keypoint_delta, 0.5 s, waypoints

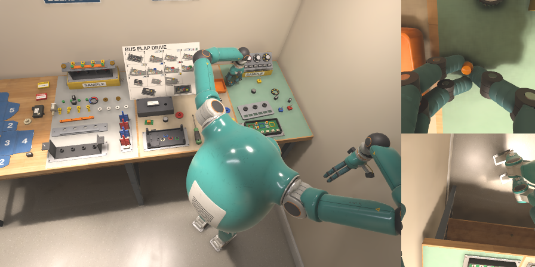R 676 972 480, 0 100 0, -93 0 -38, 126, tips 0 -75 146, 12 74 147, -12 74 147. L 293 1194 1181, -8 100 1, 98 8 19, 0, tips 0 10 145, 12 -12 147, -12 -3 144. Base. Camera 1217, 7 83 55, 100 -8 0

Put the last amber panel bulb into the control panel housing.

R500500500 L525449458499500498499500502t500494498i500509497m500500500
